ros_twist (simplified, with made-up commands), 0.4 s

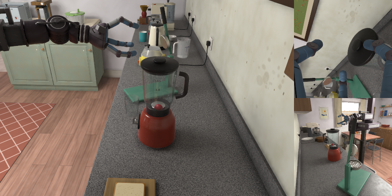R 188 -704 454, 3 -98 -19, 0 19 -98, 88, tips 0 -52 146, 45 27 146, -45 26 146. Camera -603 -652 692, 85 -11 -51, -13 -99 1

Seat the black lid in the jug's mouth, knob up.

finished: true
